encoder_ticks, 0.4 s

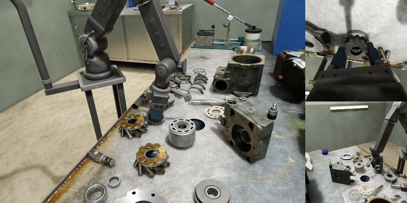R joints -38 36 122 0 37 -30, 276 151 48, -20 -16 -97, 91 -38 -13, 57. Camera 926 -94 490, -82 29 -50, 37 92 -7
1619,2461,3435,2046,2464,1704,57

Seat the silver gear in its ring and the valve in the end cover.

1619,2477,3435,2044,2448,1702,47
